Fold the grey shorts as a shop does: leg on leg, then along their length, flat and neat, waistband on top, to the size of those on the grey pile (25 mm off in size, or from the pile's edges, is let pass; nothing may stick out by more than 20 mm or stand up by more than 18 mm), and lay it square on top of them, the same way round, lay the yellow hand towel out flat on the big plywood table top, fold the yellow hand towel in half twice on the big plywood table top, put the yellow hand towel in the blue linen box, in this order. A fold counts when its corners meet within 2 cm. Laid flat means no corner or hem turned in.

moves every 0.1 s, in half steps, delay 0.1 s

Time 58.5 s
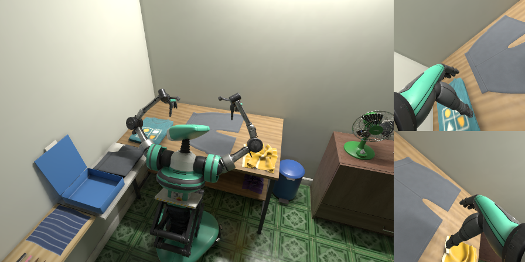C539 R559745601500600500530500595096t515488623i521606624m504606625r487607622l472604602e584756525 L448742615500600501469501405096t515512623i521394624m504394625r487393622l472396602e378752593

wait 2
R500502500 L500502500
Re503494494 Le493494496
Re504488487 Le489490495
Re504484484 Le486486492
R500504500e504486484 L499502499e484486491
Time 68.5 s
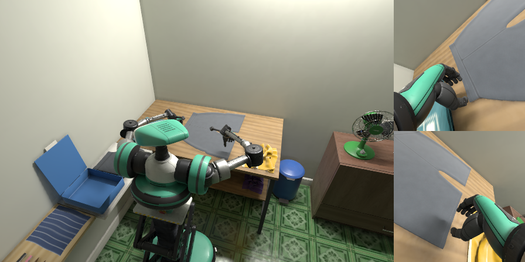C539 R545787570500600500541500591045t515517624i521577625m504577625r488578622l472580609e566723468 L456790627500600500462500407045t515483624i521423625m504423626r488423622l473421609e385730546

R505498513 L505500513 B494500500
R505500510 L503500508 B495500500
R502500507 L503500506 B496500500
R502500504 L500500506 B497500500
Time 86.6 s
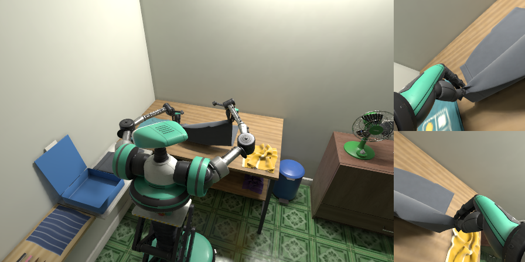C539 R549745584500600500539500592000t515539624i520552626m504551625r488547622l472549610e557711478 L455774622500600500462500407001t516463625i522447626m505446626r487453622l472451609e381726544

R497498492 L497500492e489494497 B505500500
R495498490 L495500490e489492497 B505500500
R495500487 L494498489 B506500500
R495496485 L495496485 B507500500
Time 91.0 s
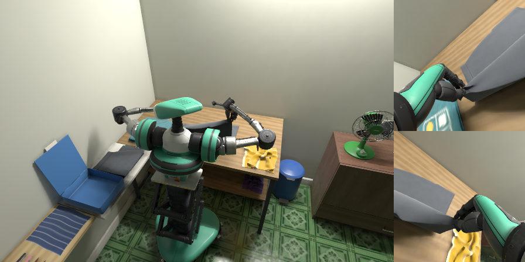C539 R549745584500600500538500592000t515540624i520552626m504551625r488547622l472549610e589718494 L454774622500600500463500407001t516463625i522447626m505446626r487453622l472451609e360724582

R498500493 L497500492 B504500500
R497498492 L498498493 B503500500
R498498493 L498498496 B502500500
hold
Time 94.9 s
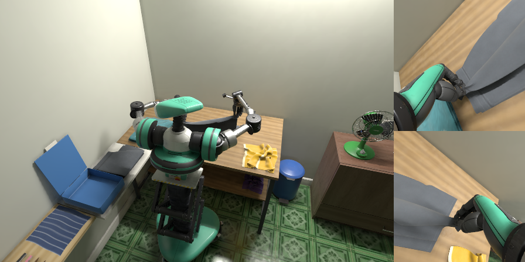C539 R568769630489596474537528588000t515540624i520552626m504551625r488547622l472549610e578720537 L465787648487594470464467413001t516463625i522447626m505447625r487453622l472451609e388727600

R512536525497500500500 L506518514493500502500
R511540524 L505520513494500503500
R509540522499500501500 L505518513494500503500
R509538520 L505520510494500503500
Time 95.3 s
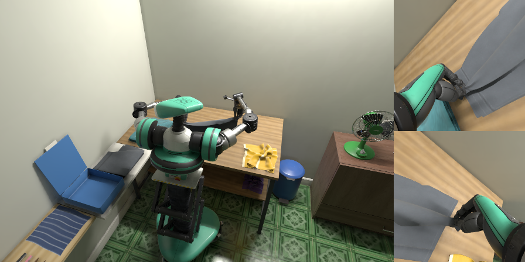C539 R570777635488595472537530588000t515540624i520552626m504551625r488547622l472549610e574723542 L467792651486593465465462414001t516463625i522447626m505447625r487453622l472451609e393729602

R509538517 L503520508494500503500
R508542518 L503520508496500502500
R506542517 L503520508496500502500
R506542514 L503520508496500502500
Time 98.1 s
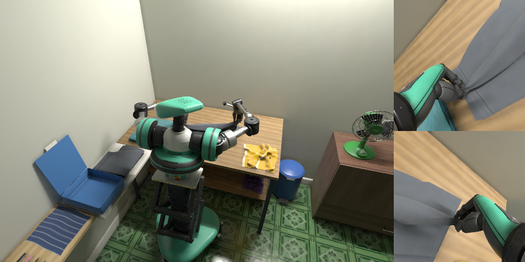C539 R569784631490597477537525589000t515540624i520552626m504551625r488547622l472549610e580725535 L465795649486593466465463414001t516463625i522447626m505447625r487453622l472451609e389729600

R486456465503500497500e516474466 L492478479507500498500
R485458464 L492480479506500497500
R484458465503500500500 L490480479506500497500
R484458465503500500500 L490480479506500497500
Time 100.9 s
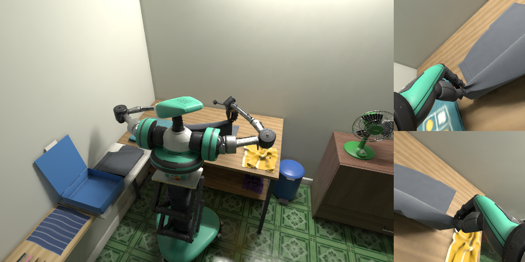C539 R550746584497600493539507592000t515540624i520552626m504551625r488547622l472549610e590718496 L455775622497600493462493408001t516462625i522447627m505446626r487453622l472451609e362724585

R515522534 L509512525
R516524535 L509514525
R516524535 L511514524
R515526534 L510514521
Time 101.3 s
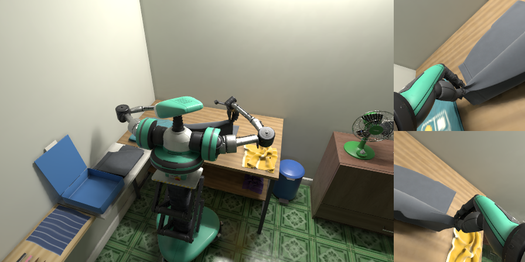C539 R553751592497600493539508592000t515540624i520552626m504551625r488547622l472549610e590719501 L457778628497600493462492408001t516462625i522447627m505446626r487453622l472451609e366725588

R514526532 L508514518
R514528532 L508514518
R514528532 L508514518
R514530532e499496518 L506514517
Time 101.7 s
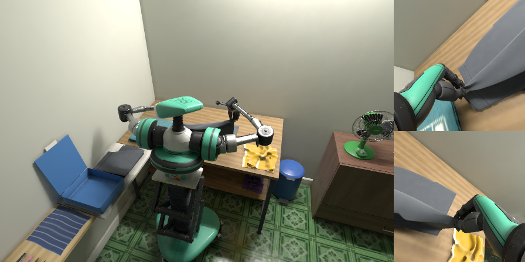C539 R556757599497600493538508592000t515540624i520552626m504551625r488547622l472549610e589720506 L459781632497600493462493408001t516462625i522447627m505446626r487453622l472451609e368726590

R514530532 L505514515e510498507
R514530532 L505514515
R514532529 L506514514
R514532529 L506516514
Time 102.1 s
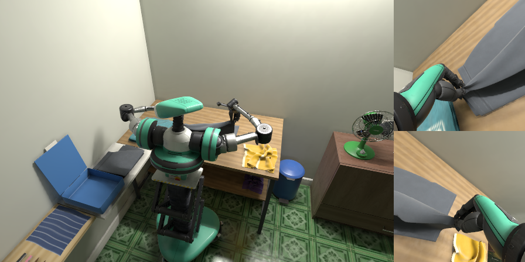C539 R559764606497600493538508592000t515540624i520552626m504551625r488547622l472549610e589720510 L460785636497600493462493408001t516462625i522447627m505446626r487453622l472451609e370726591

R514532529 L506516514
R514532529 L506516514
R514532529 L506516514
R512532531 L506516514
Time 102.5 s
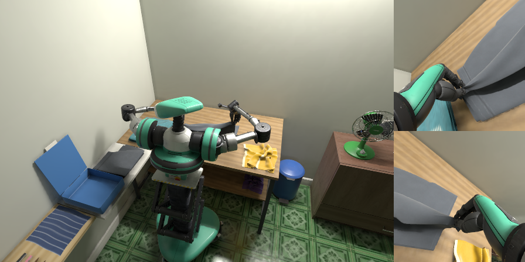C539 R562771613497600493539508592000t515540624i520552626m504551625r488547622l472549610e588721515 L461788639497600493462493408001t516462625i522447627m505446626r487453622l472451609e372728593

R514532529 L506516514
R514532529 L505516515
R514532529 L505514515
R514532529503500500500 L506514514503500500500
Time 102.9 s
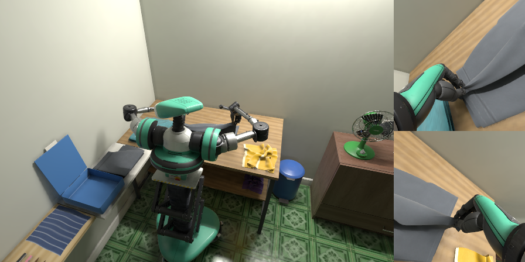C539 R564778620497600493538508592000t515540624i520552626m504551625r488547622l472549610e586723520 L463792642497600493462492408001t516462625i522447627m505446626r487453622l472451609e375729594

R514532529 L506516514
R512532528 L506516514501500499500
R514532529501500499500e491504524 L506516514
R514532529503500497500 L505516515
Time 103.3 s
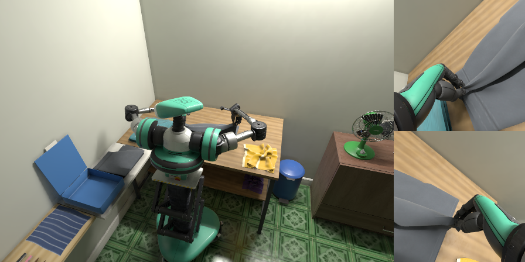C539 R567785626497600494538507592000t515540624i520552626m504551625r488547622l472549610e585725525 L464795645497600494462493408001t516462625i522447627m505446626r487453622l472451609e377731595

R514532529 L505516515503500500500
R512534528 L506516514
R512532528503500500500 L507516513
R512534528 L505516513501500499500
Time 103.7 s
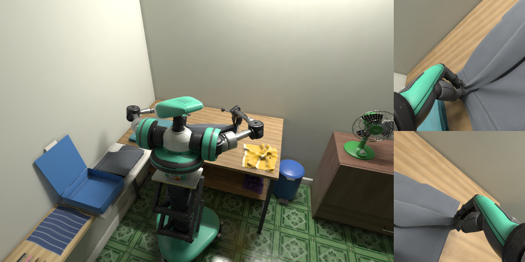C539 R570793632498600495538506592000t515540624i520552626m504551625r488547622l472549610e582728531 L465799649497600495462494408001t516462625i522447627m505446626r487453622l472451609e379732596

R514534529 L503516514
R512532528501500499500 L506516514
R512532528 L506516514503500500500
R512528525 L503514511
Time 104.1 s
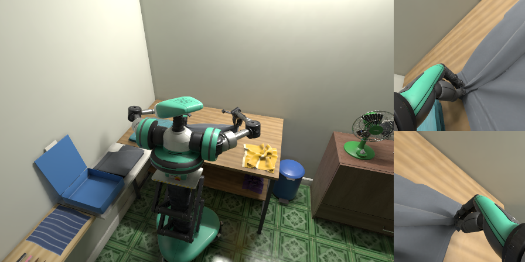C539 R572800639498600495538505592000t515540624i520552626m504551625r488547622l472549610e579732536 L467803652498600496462495408001t516462625i522446627m505446626r487453622l472451609e382734597

R509524520504502498500 L503512508501500499500e506498503
R506516514 L502508507
R506512508501500499500 L502504504
R503506506 L500502503
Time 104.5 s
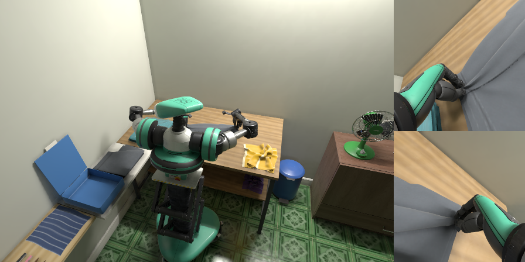C539 R574805643498600497539504592000t515540624i520552626m504551626r488547622l472549610e576734539 L467805654498600496462496408001t516462625i522446627m505446626r487453622l472451609e383734598

hold
hold
hold
R501500501501500499500t504531485i499483492m501493496r500502500l499502500 L500502500503500500500t503466483i497521491m500509495r500498500l499498500
R503502503t502511495i500498498m500505499r500507500l498510501 L500504503504500498500t501486493i498505497m499497498r500492500l498492501
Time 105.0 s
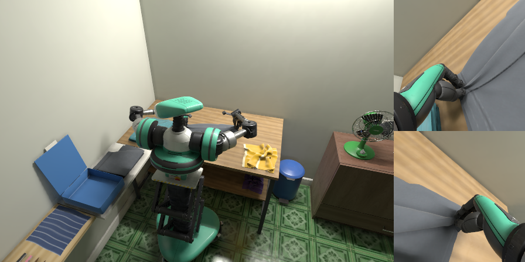C539 R574806643499600497539503592000t515540624i521552626m504551626r488547622l472549610e576734540 L468805654498600497462496408001t516462625i522446627m505446626r487453622l472451609e383734598

R502504504503500500500t500488500i500515500m500514500r499523500l499521501 L500504506t499509499i499485500m499485500r499475502l499481501
R500504506504500498500t500479500i499519500m500518500r499524500l501523500 L500502506503500500500t500519500i500482500m500482500r500476500l500479500
R502504504504500498500t500476501i499518499m501514500r500517500l501513499 L502502504504500498500t499523500i500482499m500484500
R500504503t500487500m500511500r501508499l502507499 L503504503t500514500i500490498m500492500r501493499l501492499
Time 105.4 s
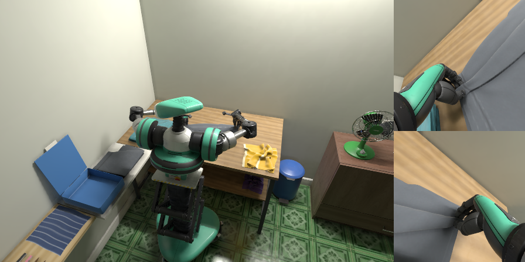C539 R574806645500600499539501592026t515526624i521568626m504567625r487570622l472571610e576735540 L468806655499600499462499408028t515474625i521431627m504430625r487429622l471431610e383735598

R499502501501500499500t500496500i500504500l501504499 L501502501501500499500t500504500i500497499l501494499
R499500501t500501500m500503500 Lt500499500
hold
hold
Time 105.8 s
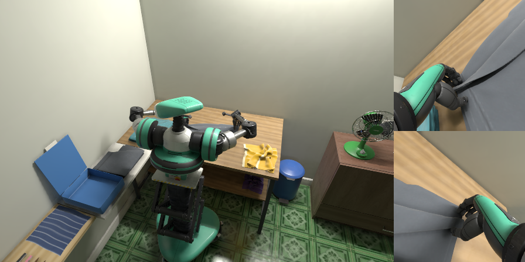C539 R574807645500600500539500592041t515519624i521575626m504575625r488575621l473576609e576735540 L468807655500600500462500408041t515481624i521426625m504425625r487425622l472423609e383735598

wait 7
R499498499503500500500t500495500i500505500m500505500r500505500l500506500 L500500500501500499500t500506500i500494500m500495500r500494500l500495500
Rt500489500i500510500m500511500r500511500l500511500 L501500501t500511500i500489500m500489500r500489500l500489500
R499500499504500498500t500486500i500514500m500514500r500514500l501510500 L503498503504500498500t500514500i500486500m500487500r500487500l500488500
R500500500506502497500l501506500e503494497 L506498506507500498500
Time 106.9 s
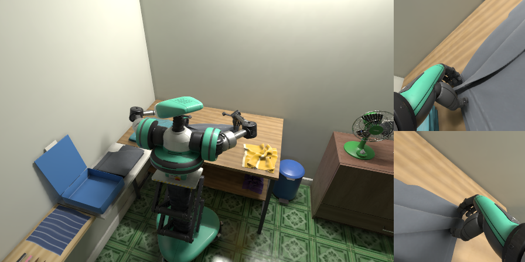C539 R574807645500600501538499592055t515512625i521582626m504582625r488583621l472585609e576735539 L468807656501600501462501408056t515488624i521418626m504418625r487417622l472414609e383736598

R500500500508502497500 L507498507508500497500t500505500
R499498501510500495500m500501500l499503499 L509498508510500495500m500498500l500499500
R499498501510500495500 L512496508510500495500
R499498501510500495500 L513496507510500495500
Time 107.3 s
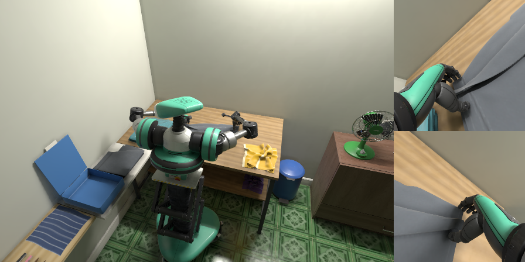C539 R574807645503600508539492592070t515505624i521590626m504589625r488590621l473589609e577735538 L470806658503600508462508408070t515496624i521411626m504411625r487411622l472409609e384737598

R500500503510500495500 L514498508510500495500
R500500503510500495500 L514498508510500495500
R500498503508500497500 L516496509508500497500
R502498504508500497500 L516496509508500497500
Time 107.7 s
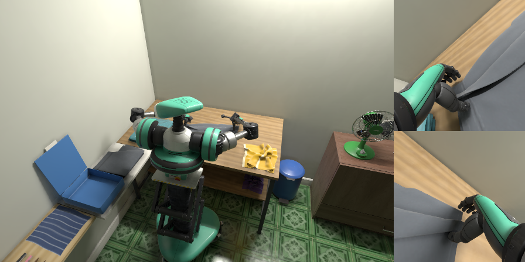C539 R574807646506599515539484591070t515504624i521590626m504589625r488590621l473588609e578736536 L473806660506599514462516409070t515496624i521411626m504411625r487411622l472410609e385738598

R503498508508500497500 L519498509508500497500
R505498513508500497500 L520498511510500495500
R505496518510500495500 L523496511510500495500
R505496518508500494500 L523496511508500497500
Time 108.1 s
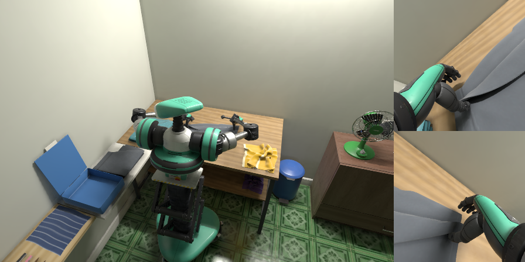C539 R575806649508597521538478590070t515504624i521590626m504589625r488590621l473588609e578738537 L477805662508597521463522410070t515496624i521411626m504411625r487411622l472410609e388740599

R505496518508500497500 L526496511508500497500
R508496518508500497500 L526496511508500497500
R509496517508500497500 L526498508507500496500e518502504
R505496515507500496500 L526498505507500496500
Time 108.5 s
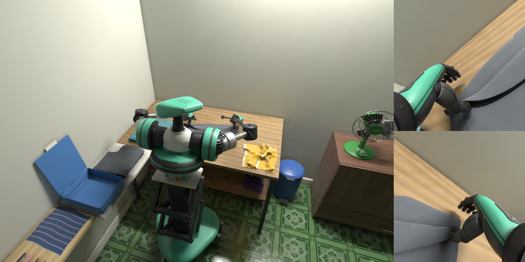C539 R576806653511596527538471588070t515504624i521590626m504589625r488590621l473588609e577739538 L483804665511596526463528411070t515496624i521411626m504411625r487411622l472410609e392741600

R505498513506500497500 L524498506
R503498511504500498500 L524500504503500500500
R506498511 L524498504
R505498510503500500500 L527498501
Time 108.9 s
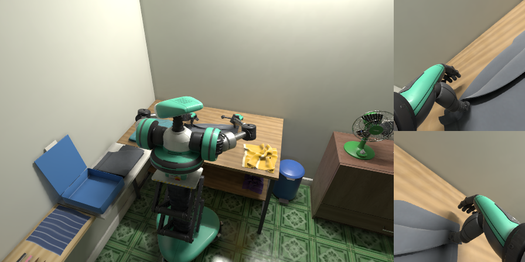C539 R577805656512595530537468587070t515504624i521590626m504589625r488590621l473588609e576740539 L487804666512595529464531412070t515496624i521411626m504411625r487411622l472410609e396742601

R505498510504500498500 L528498502501500499500
R505498510 L527500501
R503498508501500499500 L527500501
R504498507501500499500 L527498501503498500500
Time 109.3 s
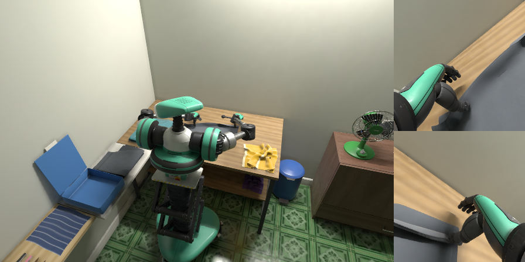C539 R578805658513594532537466586070t515504624i521590626m504589625r488590621l473588609e574741541 L494804667512595529464532412070t515496624i521411626m504411625r487411622l472410609e402744601

R506498506504500498500 L527498501
R504498507504500498500 L525500499501500499500
R504498507 L525500499e524498501
R504496507501500499500 L528498499501500499500e527496501
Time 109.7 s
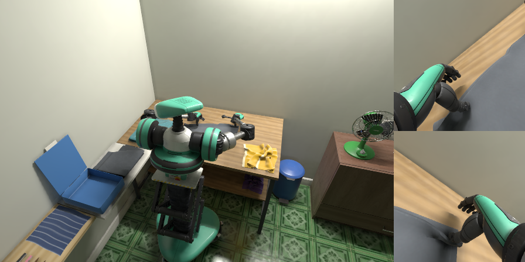C539 R579805660514593534537464586070t515504624i521590626m504589625r488590621l473588609e574741541 L499804667512594531465533412070t515496624i521411626m504411625r487411622l472410609e406745602

R506496506 L527498501503500500500
R507498504501500499500 L525500499
R507496504 L527500501
R506494506 L527498501
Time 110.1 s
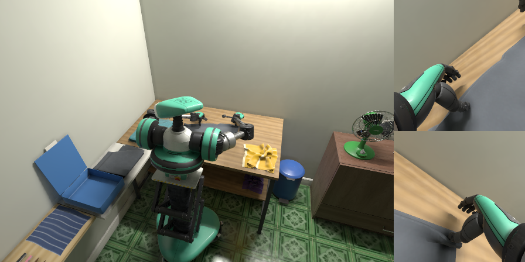C539 R581804661515593534536463585070t515504624i521590626m504589625r488590621l473588609e573741543 L506804667513594532464534413070t515496624i521411626m504411625r487411622l472410609e413745602

R506492506 L530498498
R507494504 L527498498
R509494503 L527500498
R509492503 L528500499
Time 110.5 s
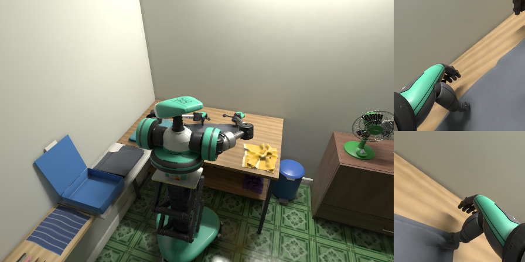C539 R582803662515593534536463585070t515504624i521590626m504589625r488590621l473588609e572741543 L512804667513594531464534413070t515496624i521411626m504411625r487411622l472410609e419746601

R511490503 L528498499
R511492503 L527498498
R511490500 L525498499
R510490498e503488500 L526500502
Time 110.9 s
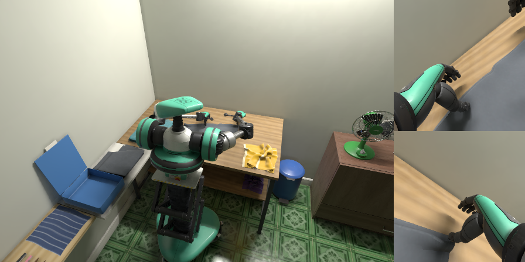C539 R585802663515593534536463585070t515504624i521590626m504589625r488590621l473588609e572740544 L517804667513594531464534413070t515496624i521411626m504411625r487411622l472410609e425746600

R510490498 L524500504
R510488498 L524498504
R513488495 L523498505e528494494
R511486494 L523496508
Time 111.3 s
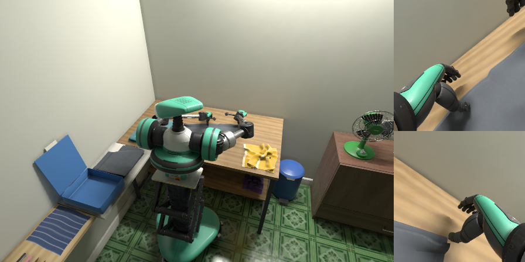C539 R587799663515593535536462585070t515504624i521590626m504589625r488590621l473588609e573738543 L523804668513594531464534413070t515496624i521411626m504411625r487411622l472410609e432746598

R513486493 L523494511
R515484493 L523492511
R517482491 L522490512
R515480490 L522490515
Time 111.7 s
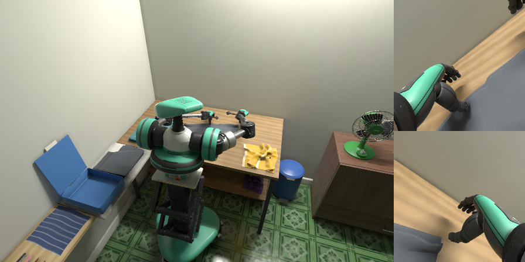C539 R590796661515593535536462585070t515504624i521590626m504589625r488590621l473588609e575736541 L528803670513594531464534413070t515496624i521411626m504411625r487411622l472410609e439746596

R512482490 L519490515
R511486491 L514492511
R508488494 L512492508
R507492496 L507494507e514508491
